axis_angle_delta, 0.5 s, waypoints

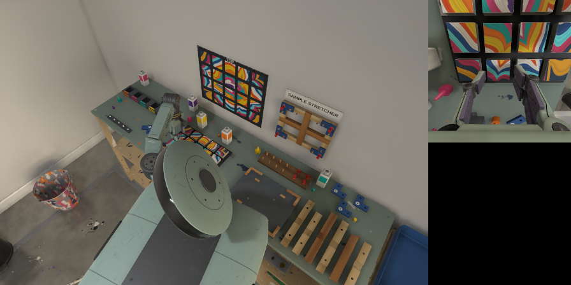R 679 442 57, 0 0 -100, -96 27 0, 56. Base. Camera -117 -196 1162, 57 30 -77, 42 -91 -4

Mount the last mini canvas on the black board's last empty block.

position: -7.8 2.1 4.9; gripper: 9.9
base: 0.0 0.0 0.0
